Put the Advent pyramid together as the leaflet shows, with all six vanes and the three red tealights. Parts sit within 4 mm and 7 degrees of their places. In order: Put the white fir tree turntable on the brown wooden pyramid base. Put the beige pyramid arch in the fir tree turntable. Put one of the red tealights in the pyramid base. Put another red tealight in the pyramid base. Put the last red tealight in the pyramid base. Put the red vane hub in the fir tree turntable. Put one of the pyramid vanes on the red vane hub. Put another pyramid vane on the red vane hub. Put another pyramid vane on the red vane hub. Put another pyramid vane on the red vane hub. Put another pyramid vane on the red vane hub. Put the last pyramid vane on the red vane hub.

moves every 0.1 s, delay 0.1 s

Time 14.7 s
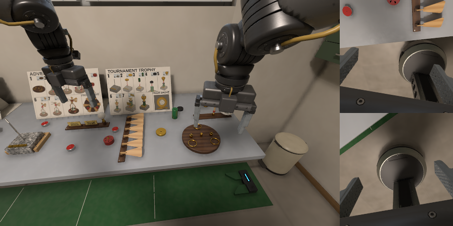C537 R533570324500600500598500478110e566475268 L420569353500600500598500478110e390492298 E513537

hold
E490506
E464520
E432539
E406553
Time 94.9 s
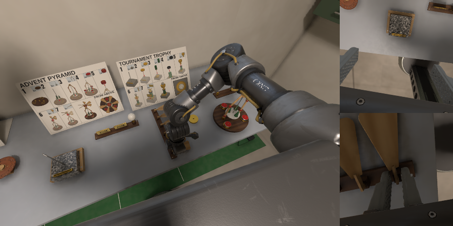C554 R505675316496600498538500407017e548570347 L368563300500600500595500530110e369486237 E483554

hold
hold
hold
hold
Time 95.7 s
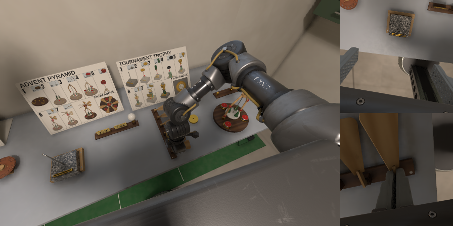C554 R505672316496600498538500407003e548567348 L368563300500600500595500530110e369486237 E483554

R520465512500501500500
R527458517
R531454519500502500500
R533453520e545454498
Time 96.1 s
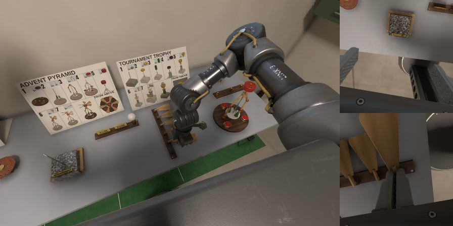C554 R512657320495600499537500407003e559555350 L368563300500600500595500530110e369486237 E483554

R534454520500502499500e545456493
R534454520499502499500e547458488
R536455521499502500500e552461483
R537456522500502500500
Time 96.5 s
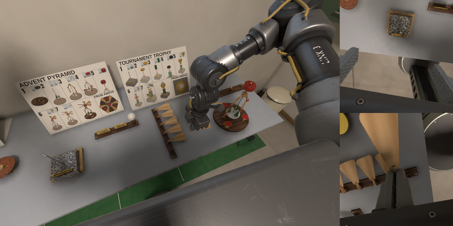C554 R526637329495600499534500406003e578536348 L368562300500600500595500530110e369486237 E483554

R538458522500502499500
R538459523500502499500
R539460525
R540463525500502500500
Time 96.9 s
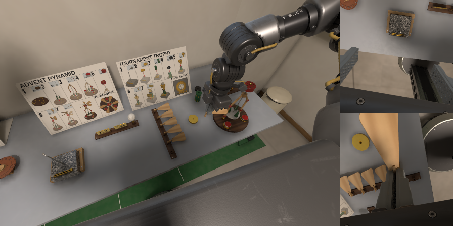C554 R542619338495600499532500405003e600524338 L368563300500600500595500530110e369486237 E483554

R542465526
R544467527499502499500e530490474
R546471528499502499500e524492477
R548474529500502499500e520495480
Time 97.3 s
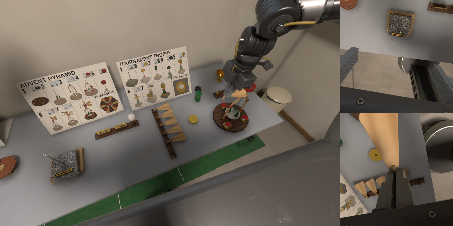C554 R559604349495600499529500404003e616519326 L368563300500600500595500530110e369486237 E483554

R549481531500502499500e516499485
R551488531500502499500e510495488
R551497532501502499500e506496492
R550505531501502499500e503501497
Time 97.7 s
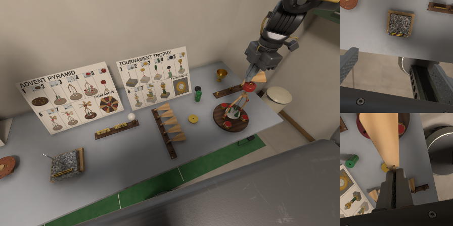C554 R576596360494600498527500404003e624517319 L368563300500600500595500530110e369486237 E483554

R541514525
R531520520
R518522512
R508520505
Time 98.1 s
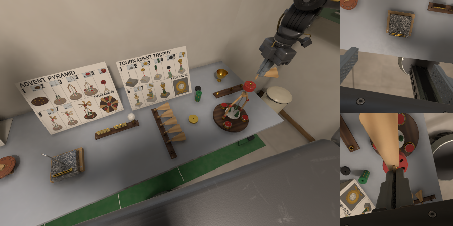C554 R595599371494600498525500403003e625519319 L368562300500600500595500530110e369486237 E483554

R502512501
R500504500
hold
hold
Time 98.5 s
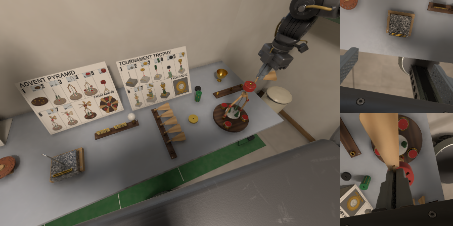C554 R598605373495600499525500403003e625522319 L368562300500600500595500530110e369486237 E483554

R499504499
R499508499500501499500
R500510499
R500508500500500500500
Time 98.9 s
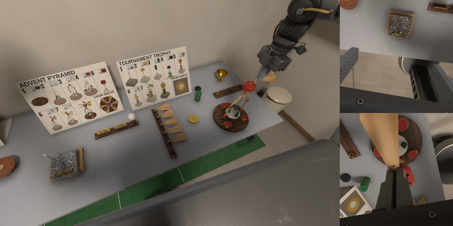C554 R598607373496600499525500403003e625523320 L368562300500600500595500530110e369486237 E483554

R500505500
hold
hold
hold
R499503500500497500500
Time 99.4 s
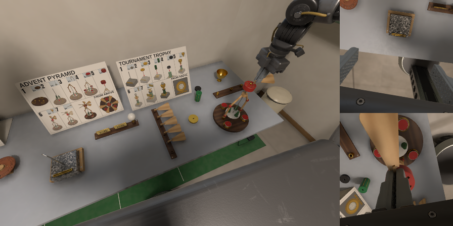C554 R598609373496600499525500403003e625524320 L368562300500600500595500530110e369486237 E483554

R499505500500495500500
R499505501500492500500
R499503502500490500500
R500501502500489500500
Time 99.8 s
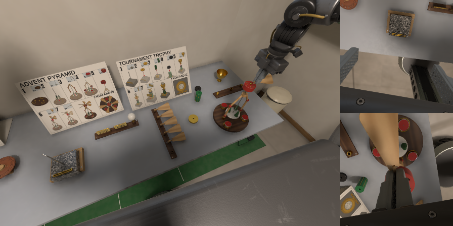C554 R598611373496600498529500404003e625524321 L368562300500600500595500530110e369486237 E483554

R500501501500491500500
R499501500500494500500
R499500500500498500510
R500500500
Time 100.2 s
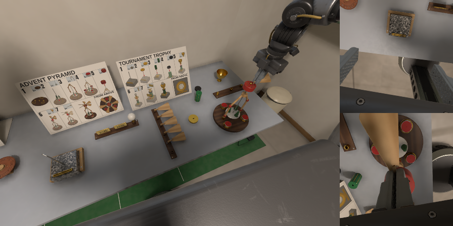C554 R598612374496600498542500409003e624524322 L368562300500600500595500530110e369486237 E483554

hold
hold
hold
hold
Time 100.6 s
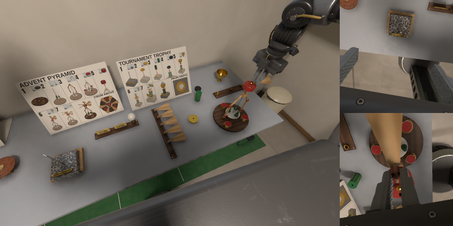C554 R597612374496600498543500410013e624524322 L368562300500600500595500530110e369486237 E483554

hold
hold
R500489500
R496480498
R481480491
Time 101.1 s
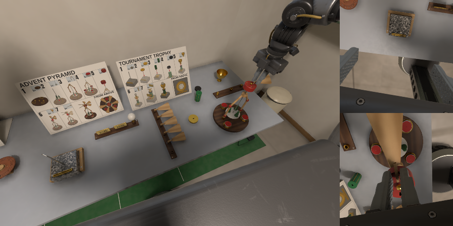C554 R597610374496600498543500410013e624524321 L368562300500600500595500530110e369486237 E483554

R464489483500500500503
R452498479
R447507477500501500500
R446514477
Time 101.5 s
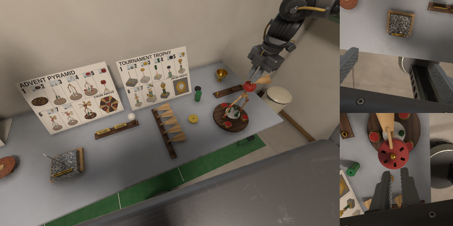C554 R587605369496600498543500410015e622521322 L368562300500600500595500530110e369486237 E483554

R447519476
R448524477e475502521
R450527477500501501503e471506523
R451529478e471517525
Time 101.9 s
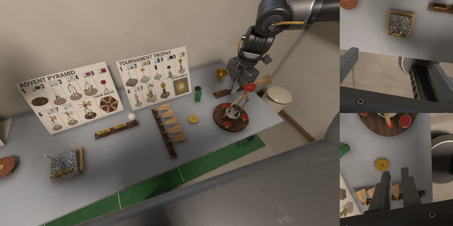C554 R565611359497600498542500409016e614522329 L368562300500600500595500530110e369486237 E483554

R452532478500501500500e466523527
R453534479e462521526
R454536479500501501500e456521524
R455536480500501501500
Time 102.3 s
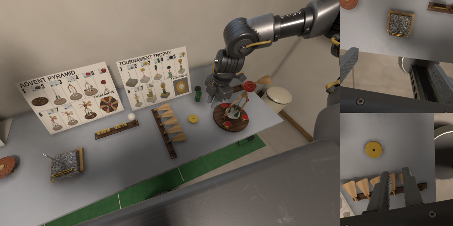C554 R545624350497600499541500409019e599529340 L368563300500600500595500530110e369486237 E483554

R456536480
R457537481500501501500
R458538481
R458539481
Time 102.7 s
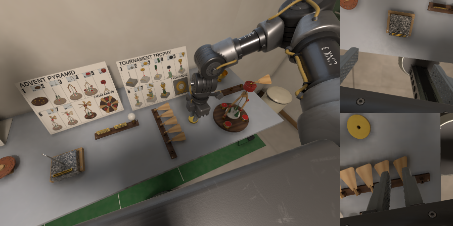C554 R524641341496600498540500408019e579540348 L368562300500600500595500530110e369486237 E483554

R459540481500501500500
R462538482e454532501
R465534484e459527498
R474526489
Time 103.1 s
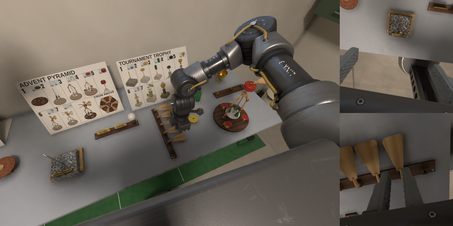C554 R509655334497600498538499408019e558554350 L368562300500600500595500530110e369486237 E483554

R482518492
R492509496
hold
hold
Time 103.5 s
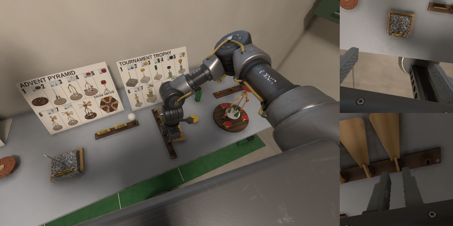C554 R499666329496600498538500408019e549561349 L368563300500600500595500530110e369486237 E483554

hold
R500506499
R500513498500501500500
R500516498
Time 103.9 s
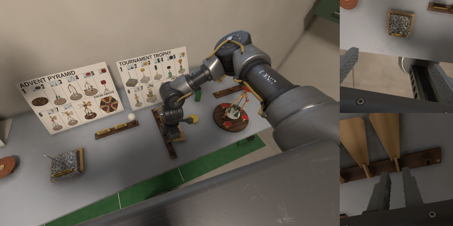C554 R499666329496600498538500408019e549562349 L368563300500600500595500530110e369486237 E483554

R500514500
R501513500
R501511500
R500506500
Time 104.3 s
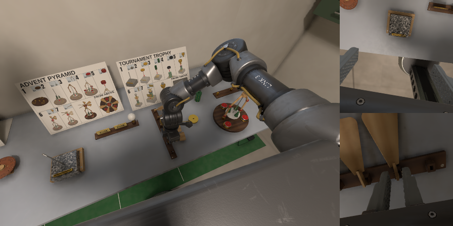C554 R499673329496600498538500407019e548567348 L368563300500600500595500530110e369486237 E483554

R500502500
R500500500
R500500500500500500481
hold
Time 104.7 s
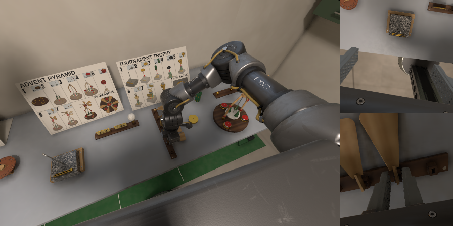C554 R499675329496600498538500407019e548568348 L368563300500600500595500530110e369486237 E483554

hold
hold
hold
hold
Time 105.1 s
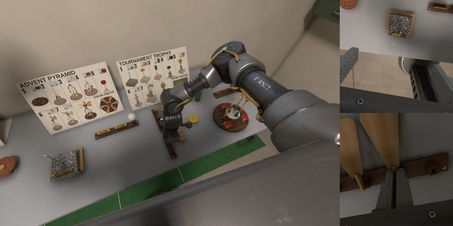C554 R499675329496600498538500407003e548568348 L368563300500600500595500530110e369486237 E483554

R500491499
R501482500500501500500
R507476504500509500500
R515474508500518500500
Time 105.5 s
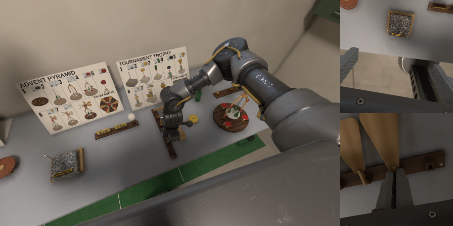C554 R500670329496600498536500407003e548566348 L368563300500600500595500530110e369486237 E483554

R522472511500529500500
R526472513500538500500
R526473514500543500500e531479502
R524475513500544500500
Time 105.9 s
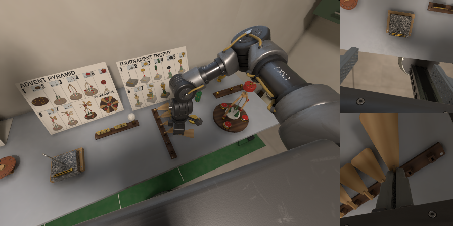C554 R507660333495600500499500400003e560558350 L368563300500600500595500530110e369486237 E483554

R522475512500545500500
R523475512500545499500
R524476512500545499500
R524476513500545500500
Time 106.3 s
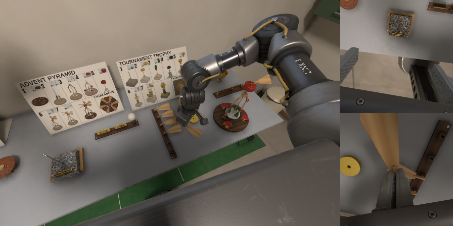C554 R519648339497600503433500426003e572551350 L368563300500600500595500530110e369486237 E483554

R525476513500545500500e526481495
R524476512500545500500
R524476512500546500500
R525477512500545499500e521482492
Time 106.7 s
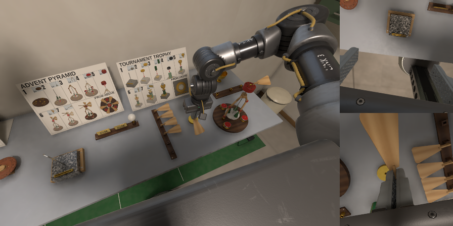C554 R528639344498600504402499483003e583545348 L368564300500600500595500530110e368486237 E483554

R525476513500545499500e519473491
R525476513500545500500e518476490
R525476513500545500500e522480489
R526478512500545500500e517480489
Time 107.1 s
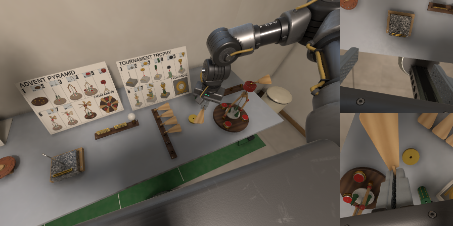C554 R538629349501600505408499539003e592534344 L368562300500600500595500530110e369486237 E483554

R526478512500545500500e517480488
R525478513500545500500e518484488
R526480513499545500500e519487487
R527479513500544500500e514484487
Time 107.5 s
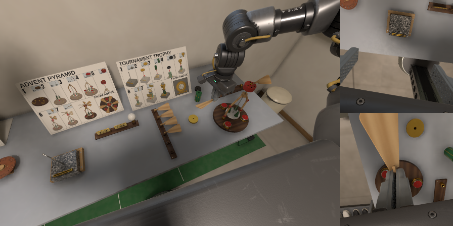C554 R550619355503600502457499590003e600527339 L368563300500600500595500530110e369486237 E483554

R527479513500545499500e515485487
R527480513500545500500e515491488
R527482513500545500500e514490488
R528483514500545500500e512489488
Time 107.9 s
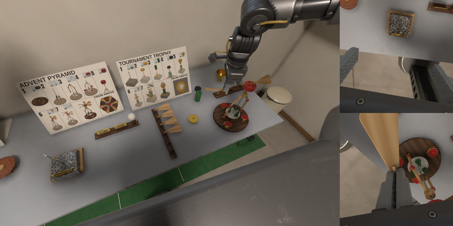C554 R561610361504600499521500598003e607522333 L368562300500600500595500530110e369486237 E483554

R528484515500545499500e511493490
R529485515500544499500e512498491
R529487515500544499500e509494491
R530488515500545500500e508493491
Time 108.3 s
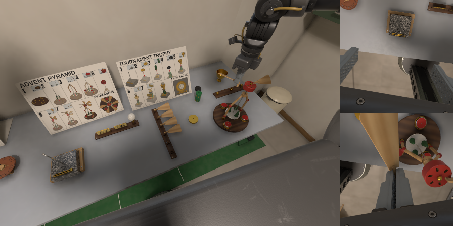C554 R573603367503600497576500565003e613519329 L368563300500600500595500530110e369486237 E483554

R531490515500544500500e508498493
R533493517500543499500e508503495
R533500517500538499500e506507498
R530506516500531499500e505509500
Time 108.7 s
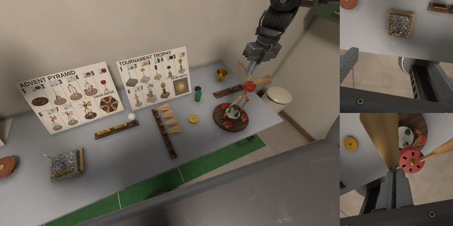C554 R586600374500600495600500507003e616518326 L368563300500600500595500530110e369486237 E483554

R521513511501519500500e504510501
R509516505501508500500
R502512501
hold
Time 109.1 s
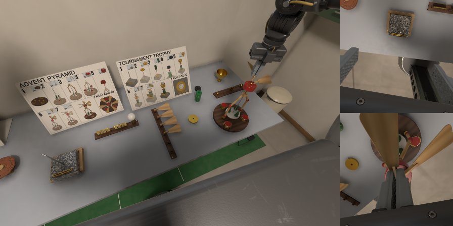C554 R593604378499600496599500483003e617522326 L368562300500600500595500530110e369486237 E483554

hold
hold
R500504500
R499508501500500499500
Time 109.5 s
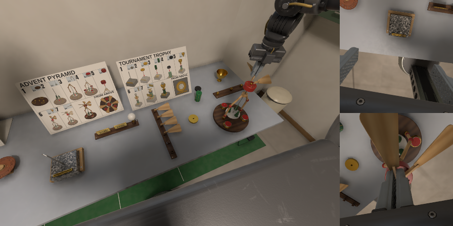C554 R593605378499600496599500483003e618522326 L368562300500600500595500530110e369486237 E483554

R499510501
R500509501
R500505500
hold
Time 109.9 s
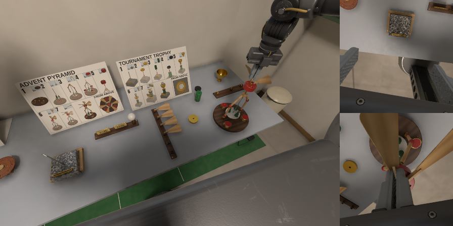C554 R593609378500600496599499483003e617524327 L368562300500600500595500530110e369486237 E483554

hold
hold
R500504500
R500508499
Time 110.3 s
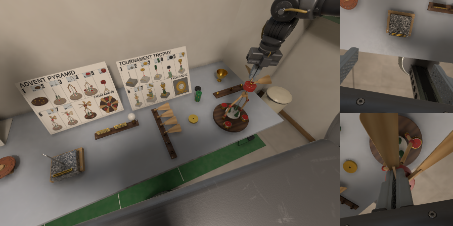C554 R593609378500600496599499484003e617524327 L368562300500600500595500530110e369486237 E483554

R500507499
R500503500500500500510
hold
hold
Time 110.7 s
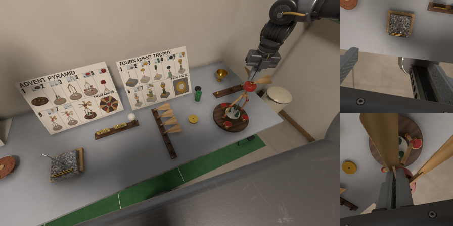C554 R593612378500600496599499484003e617525327 L368562300500600500595500530110e369486237 E483554

hold
hold
hold
R500488499
R497478498500497500500
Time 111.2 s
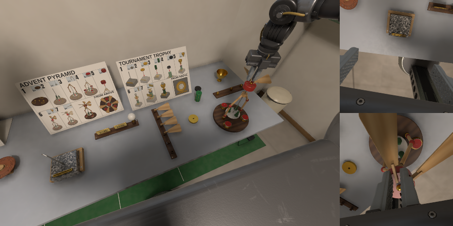C554 R593612378500600496599499484013e617525328 L368562300500600500595500530110e369486237 E483554

R483478494500484500500
R469487489500470500500e491486502
R463496487500460500500e488488505
R465503487499456500503e487491506
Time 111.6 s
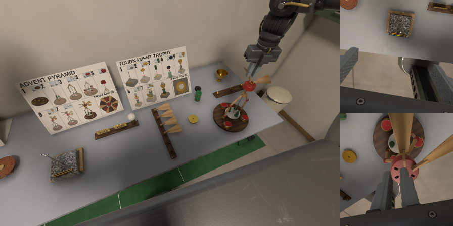C554 R586605376501600496600499505013e615521327 L368562300500600500595500530110e369486237 E483554

R467508488499455500500e486495508
R470510489499456500500e486496508
R470511489499456501500e485497509
R469512489499455501500e484498509
